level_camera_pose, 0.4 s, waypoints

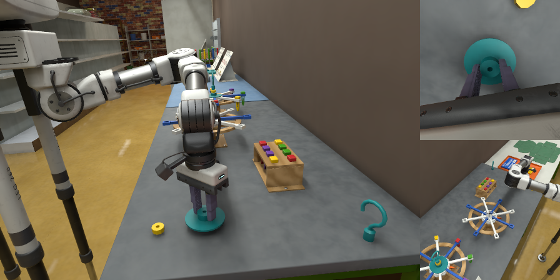R -35 365 498, 0 100 0, -75 0 66, 32. Base. Camera 402, -2 36 93, 100 6 0
R491591375500600500425500566032 B500500500

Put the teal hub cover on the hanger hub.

R492575412500600500425500566000
